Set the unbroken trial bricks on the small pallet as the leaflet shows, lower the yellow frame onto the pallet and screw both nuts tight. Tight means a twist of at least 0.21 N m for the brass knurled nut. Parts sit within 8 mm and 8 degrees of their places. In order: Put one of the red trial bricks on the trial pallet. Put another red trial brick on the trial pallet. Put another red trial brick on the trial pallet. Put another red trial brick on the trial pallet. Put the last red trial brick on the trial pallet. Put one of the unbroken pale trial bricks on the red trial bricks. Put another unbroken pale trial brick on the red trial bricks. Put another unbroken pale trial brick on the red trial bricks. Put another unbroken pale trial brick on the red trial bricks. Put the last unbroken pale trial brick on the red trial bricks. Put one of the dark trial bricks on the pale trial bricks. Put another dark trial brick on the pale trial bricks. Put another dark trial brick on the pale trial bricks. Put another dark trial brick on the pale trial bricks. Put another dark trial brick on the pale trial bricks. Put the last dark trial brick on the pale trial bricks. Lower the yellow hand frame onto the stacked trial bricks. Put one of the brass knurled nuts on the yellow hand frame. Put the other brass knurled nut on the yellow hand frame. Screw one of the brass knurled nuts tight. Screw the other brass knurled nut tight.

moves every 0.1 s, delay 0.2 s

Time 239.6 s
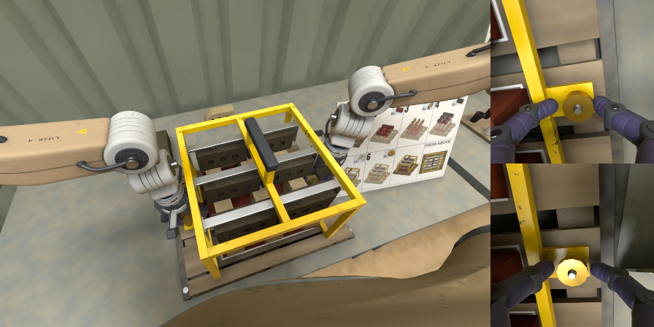C552 R552632335492600498595508529035t500474646i500526647e599532320 L463633305507600502405508471033t500528646i500478646e414543282

R500498499501487500500t500507497i500488496 L501498499499486500500t500470487i500536480e503497501
R500499498497531499500t500513495i500481492 L502498498502531500500t500468485i500533479
R500498498496557499500t500516494i500478491 L502498499504557501500t500470487i500531482
R500498498496563499500t500517494i500476490 L502497499505564501500t500471488i500530483
R500498498496563498500t500517493i500475489 L502497500506565501500
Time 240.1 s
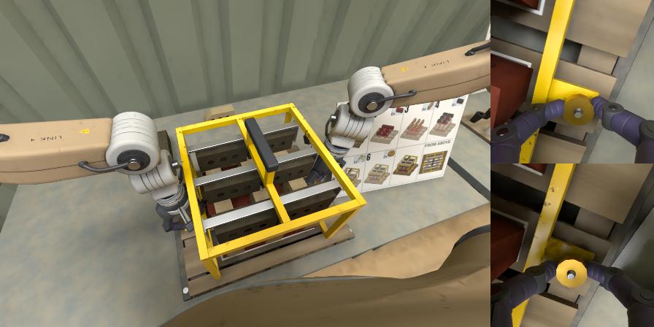C552 R552633334492600497585508552024t500479645i500520646e599532320 L463633305507600501415507447021t500525645i500487643e415542282

R500498499495564498500t500516494i500476490 L502497501506566501500
R499498499495564498500i500477490e499503500 L502497502505566501500
R499498499495564499500i500478491 L503497504505565500500
R499498499495564499500t500515495 L505497507506566499500e508481502
R500498499495564499500 L510496510507567498500t500473489i500528485
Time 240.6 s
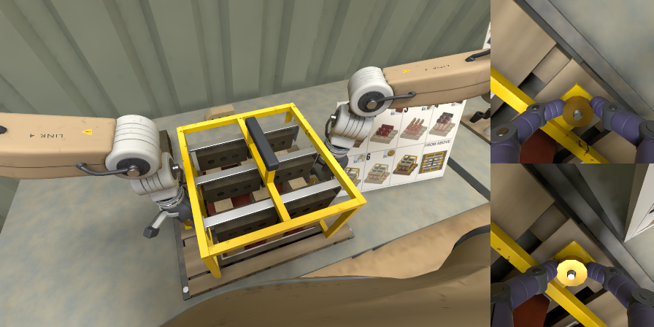C552 R552633335493600498584505446023t500480645i500519646e600535320 L462633303505600500415504552021t500525645i500487643e417536284

R500498500495563499500t500513496i500480492 L516495511507567498500t500478491i500523488
R500498500495564499500t500510496i500481493 L522494508506569497500t500503502i500485506
R500498499496561499500t500508497i500484494e496502502 L524494503505566497500i500474510
R500498498498541500500t500506498i500486495 L524495498503545497500i500471510
Rt500506498i500487495 L523497493501520498500i500473508
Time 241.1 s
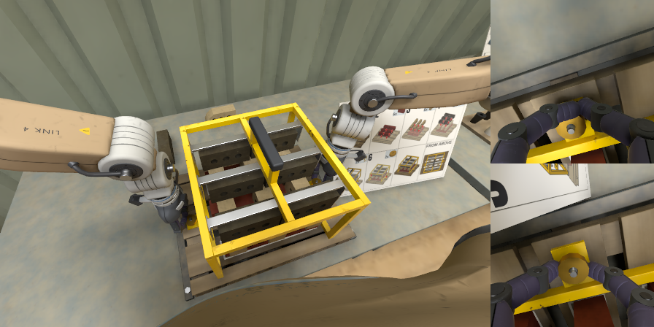C552 R554633334494600497488497401023t500481645i500520647e604538319 L460633306504600503508497600000t500514644i500498640e422528283

R500498498500502501500i500486494 Li500486503
Rt500506498i500488495 Li500496501
Rt500508498i500486495 Li500508498
Rt500509497i500483493 Li500512498
Rt500508498i500485495 L499498498
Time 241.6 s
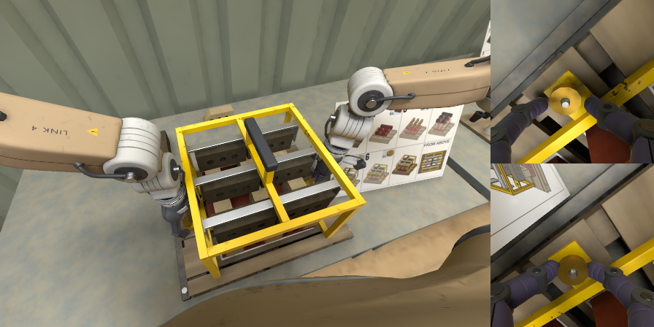C552 R551633335492600498464495407023t500480645i500520646e601538319 L464633305507600503535495593035t500520646i500468649e422526284

R499498498500500500500t500503499i500491497 Li500508498
Ri500493498 Li500508498
Li500508498
L499499499i500509497
Li500510497
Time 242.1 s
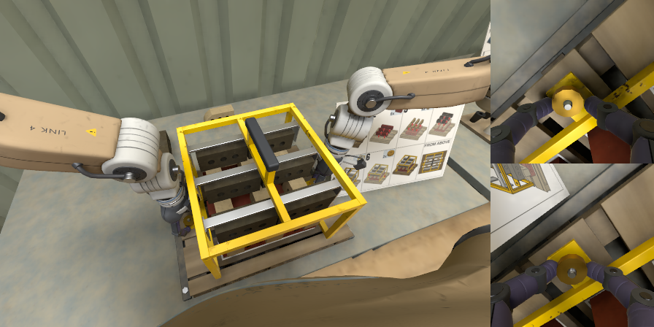C552 R551633334493600498464496407024t500479645i500520646e601538319 L463633305507600503535495593028t500520646i500475648e422526284

Li500511497
Li500511497
Li500512497
Rt500502499i500496498 Lt500508500i500504497
R499498499t500501500i500499500 L499497500i500503497
R499497499t500499500i500502500 Li500502497
Rt500496500i500504500 L499497500i500502498
Rt500494500i500506500 Li500502499
Ri500506500 Li500501499
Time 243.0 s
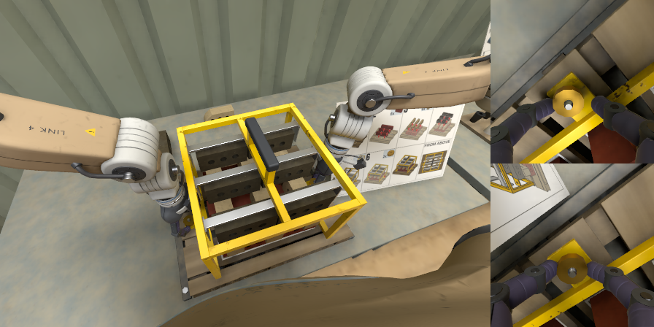C552 R551633335493600498464495407026t500478646i500521647e601538319 L463633305507600503535495593035t500528646i500476646e422526284

Ri500504500
hold
Li500501500
hold
hold
Li500501501
hold
R499498498 L499499498i500500501
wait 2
Li500499500
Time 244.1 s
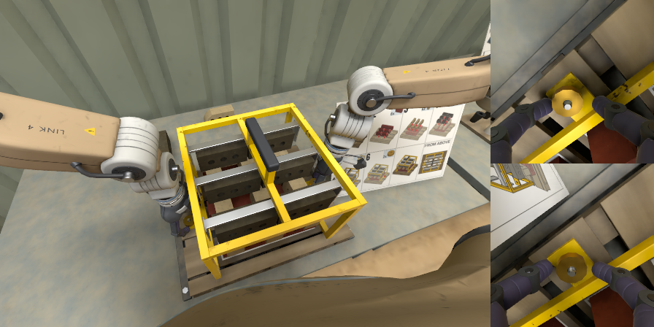C552 R551633334493600498464495407038t500472646i500527647e601538319 L463633305507600503535495593038t500528646i500473647e422525283

R499499499i500499500 L500500498i500502500
Rt500505499i500492498 L500500498499500499500t500496499i500507498
R500500499t500500501i500499500 Lt500500501i500501500
Rt500507499i500489498 L499499499t500499500
R500499498t500499501i500502501
Ri500503501 Li500499500
hold
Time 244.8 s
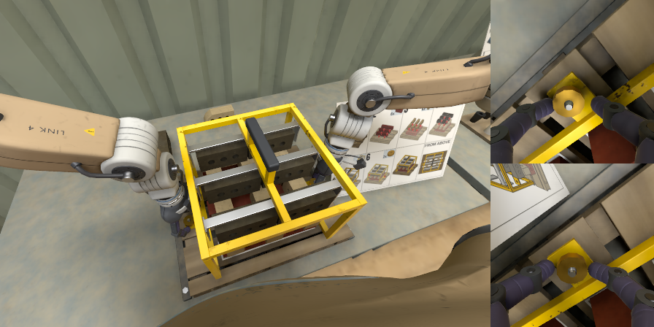C552 R551633334493600498464495407031t500475646i500523646e601538319 L463633305508600502535495593035t500527646i500475647e422526283

R499498499500496500500 L499499499500496500500
R499498499502477501500 L499499499499477500500
R499498499504456501500 L499498499497456499500
R500498498505444501500 L500498498496444498500
R499498498504441501500 L499499498496441498500
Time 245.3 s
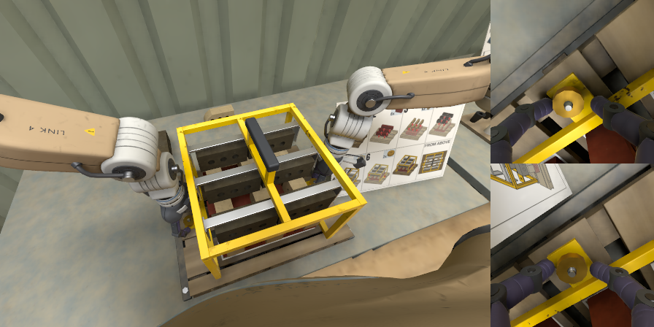C552 R551633334492600498476496403035t500474646i500525647e601538319 L463633305507600502524496597036t500526646i500474647e421527283

R500499498504440501500e497494502 L500499498495440499500e496513501
R499499499504441502500 L500499499495442499500
R500498499505441502500 L500499499496442499500
R500498499505441502500 L499499499496441498500
R500498499505442501500e496493503 L499499498496441498500
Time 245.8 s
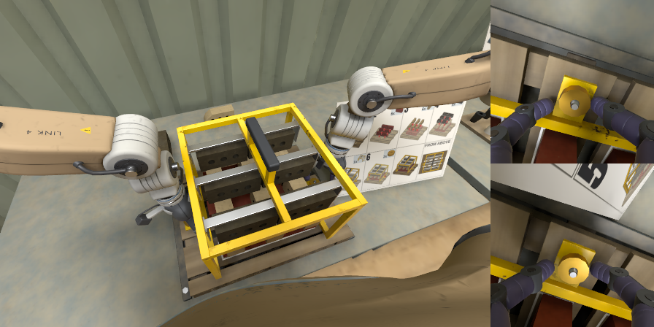C552 R551633334492600498570504428035t500474646i500525647e600536320 L464633305507600502430504572036t500526646i500474647e417533283

R499499499504442501500 L500499498496442499500
R499498499504441501500 L500499498495442499500t500499500e500511499
R500499498504440502500t500504500i500494500 L501499499495441498500t500500501i500504500
R499499498505440502500 L501499500496440498500t500498500
R500499499504450501500 L501500499497449499500t500487496i500518494e501503500
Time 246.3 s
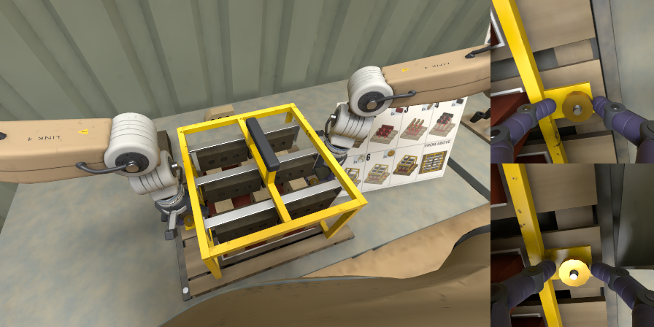C552 R552633334492600497597508523034t500476646i500526647e599533320 L463633305507600502403508477034t500527646i500477646e414541282

R498498499501489500500t500505499i500490497 L500499498499489500500t500474490i500531485
R498498499498532499500t500506498i500487496e500503501 L500498499503532501500t500469485i500538477
R499498498496557499500i500486495 L500498499505558501500t500471487i500532481
R499498498495564499500t500506497i500486495 L500497501505565501500t500471487i500533481
R499499499495563499500t500508497i500485495e501503500 L500497503505564501500t500472488i500531483
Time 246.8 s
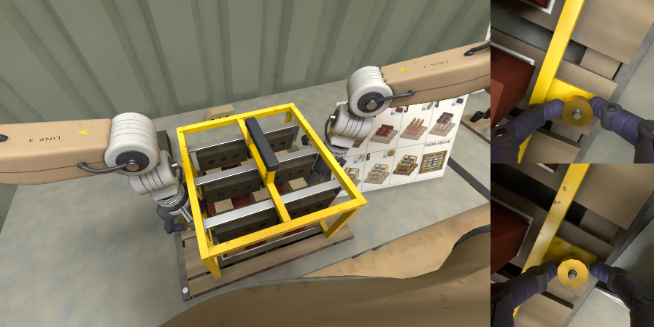C552 R552633334493600497578507562027t500480646i500524647e598532320 L463633304507600502422507438021t500524645i500486644e414542282

R499498499495564498500t500509497i500484495 L500497504506565501500i500530483
R499498498496565498500t500509497i500483494 L501497504507565500500t500473489i500530484
R499498498496565498500t500510497i500482494 L502497505506565500500t500474489
R499498498495563499500i500481493 L504497506506565500500i500529484e510482502
R499498498495564499500t500512496i500479492 L505497506506566500500t500476490i500529485
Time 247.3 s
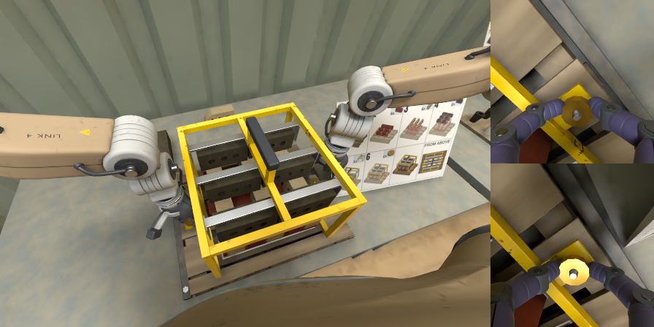C552 R552633335493600498589506455023t500482645i500521646e600535320 L463633304507600501410506543021t500523645i500486644e416535284

R498498498495564499500t500511496i500482493 L507497505506565500500t500478491i500528486
R498498498496563499500t500509497i500484495 L508497504506564500500i500528487
R498498498496563499500t500508497i500487495e498504501 L509497503506565500500t500480492i500528487
R499498498495563499500t500507498i500488496 L509497502506566499500i500528487e506494500
R499498498495563499500t500507498i500490496 L510497501506565499500i500528487e500501500
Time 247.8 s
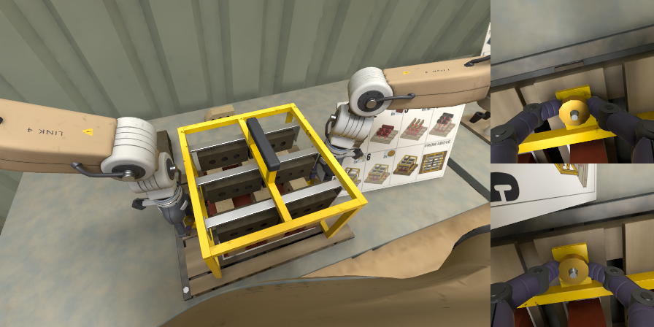C552 R552633335493600498500498400022t500481645i500520646e602538319 L462634304506600501498499600021t500521645i500483645e421528284

R499499498495564499500t500507498i500491497 L509498499506566499500e500502500
R498499498495564499500t500507498 L509498498505565500500t500483493e503502501
R499499498495564499500t500505498i500494498 L508498497505565500500t500488495i500523491e502504501
R499499498495563499500t500502499i500498499 L507498497505565500500t500496499i500508498e500499500
R498499498496555499500t500499500i500501500 L506498496504557499500t500502500i500500501e499501500
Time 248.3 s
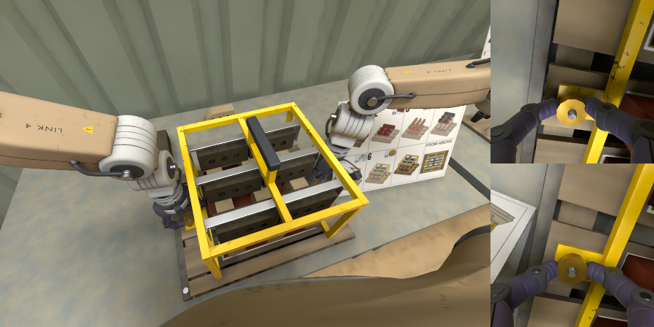C552 R552632334493600498410493457023t500479646i500519646e602540318 L462633305506600502589494544021t500519645i500481645e423525283

R499499497499515500500t500498500i500504500 L504499496501516499500t500504500i500498500e494506500
R499499498503469501500t500497500i500505500 L502500497498470498500
R499499499504442502500 L501501498496443497500
R499498499505437502500t500498500i500503500 L500500498495437497500t500501500i500504499
R499499499505437501500e497494502 L501500499495437498500i500505499
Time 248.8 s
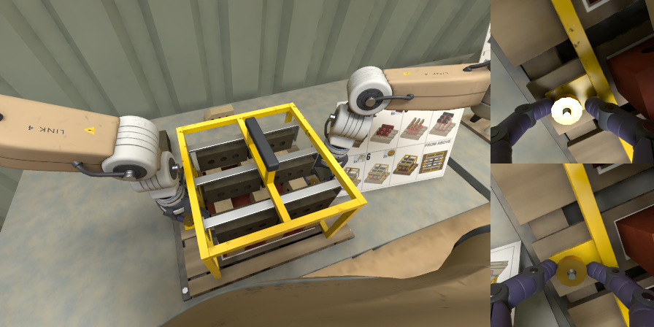C552 R552633334493600497400493502029t500477646i500522646e601541318 L463633305507600503600494498031t500521645i500474646e421528283

R500499499505436501500 L501500498495436499500t500501500i500506499
R499498499505437501500 L501499498495436499500
R500498498505437502500e496494503 L500499498496437498500i500507499
R500498498505437502500t500499500 L500499499496437498500
R499498499505437502500 L500499499495437499500e498510498
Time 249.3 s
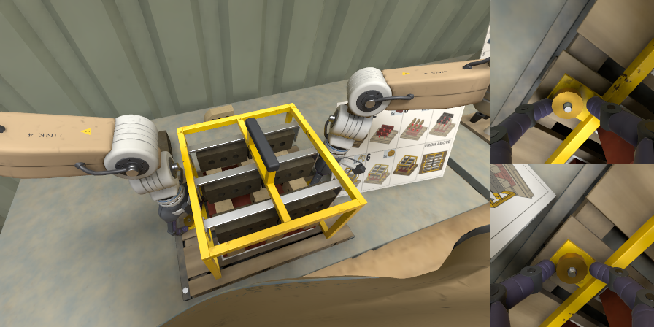C552 R551633334493600498454495411034t500475646i500525646e601540319 L463633305507600502546495589031t500522644i500475646e416536283

R499499499505436501500 L499499499495435499500i500504499
R499499499505436501500 L500499499495436499500i500503499
R500498498505436501500 L499500498495437498500t500501500i500498500e499511499
R500498498505438502500 L499499498495438498500t500501501i500496501e500503500
R500498498505436502500 L499499497495436499500e501500500
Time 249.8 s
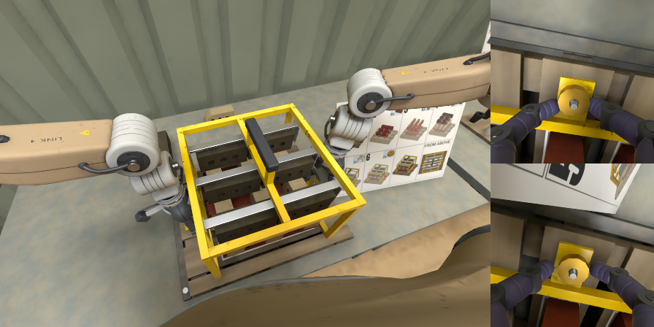C552 R551634334492600498561503421035t500474646i500525646e600537319 L463634305507600502439503579025t500523645i500481645e414543282

R499498499505437502500 L500498497495437499500i500497501e503499501
R499498499505438501500 L500499497496438498500e500501500
R499499498505438501500t500503501i500495500 L500499498496438498500t500500501i500503501e500503500
R499499498504436501500t500503501 L501499498495436498500t500492498i500509498e501501500
R500498499504440501500t500503500i500496500 L502499498495440498500t500481493i500524490e503500501
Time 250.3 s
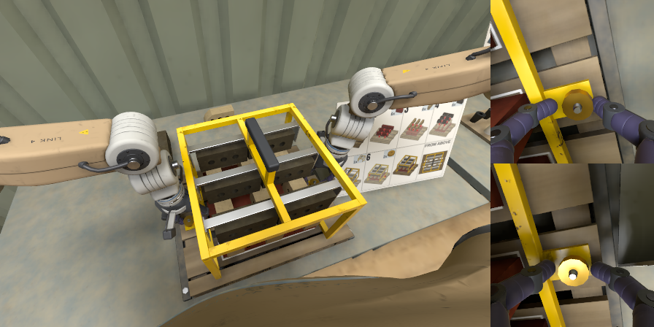C552 R551633334492600498598508519034t500475645i500526646e599534320 L463633305507600502402507481032t500526646i500478646e414544282

R499498500503461501500t500502499i500495498 L501498499497461499500t500470487i500536480
R498498499501485501500t500511496i500481493 L501498499499485499500i500531482
Rt500520491i500466485 Lt500473489i500529486
Rt500529485i500453474 Lt500474489i500528486
Rt500529485
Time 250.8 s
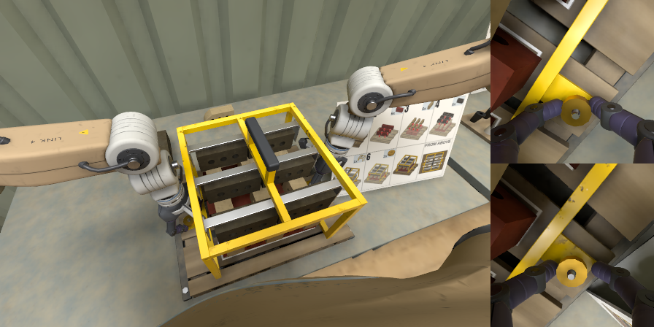C552 R552633335493600497556506583032t500479646i500527647e598531321 L463633304507600501444505417023t500524646i500485644e414544282

Ri500453474 L501498500501500499500t500475490i500527487
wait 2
Ri500453473 Lt500476491i500526488
hold
Lt500477491i500524488
Li500523489
Lt500478492i500522490
Lt500479492i500521490
hold
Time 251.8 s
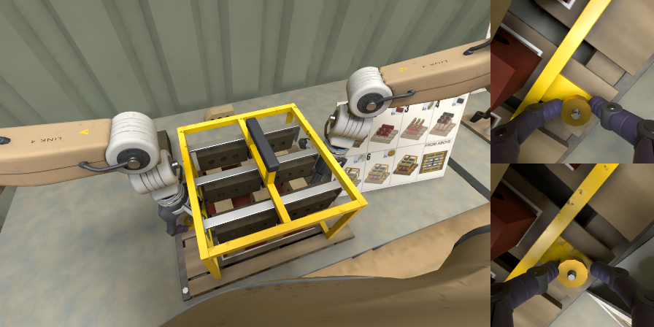C552 R552633335493600498556506583028t500481645i500526647e598531321 L463633305507600502445505417023t500524646i500485645e414544282

Li500521491
Li500520491
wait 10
R499498498498524500500 L501498499503525500500
R499498498496549500500e502504499 L501498499505549500500
R501498497494562499500 L500498500506563501500
R502498495494563499500t500525487i500456475 L501498500505564501500
R502498494494563499500t500520491i500467484 L501498501505564501500t500481493i500519492e506485502
R501498493494564499500t500515494i500475490 L501498502506565500500
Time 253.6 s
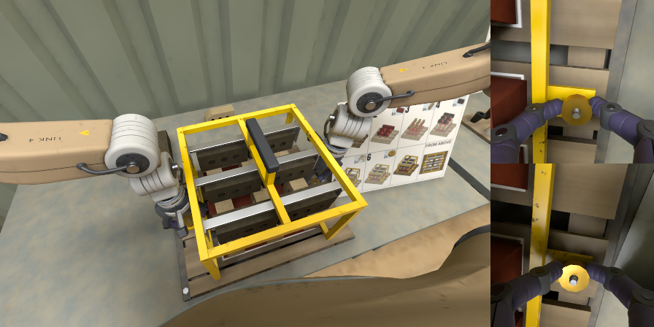C552 R551633335492600498594508532019t500484644i500520645e599533320 L463633304507600502406507468022t500524646i500485645e415541282

R499498493494564499500t500512496i500479493 L501497502506565500500
R498498493495564499500i500479492e500504500 L502497503506564500500i500518492e509482502
R497498494495564499500 L504497505506565500500i500520491
R496498494494563500500t500511496i500480493 L509497508507566499500i500519492
R495499495494563500500t500510496i500482493 L514496510507567497500t500483494
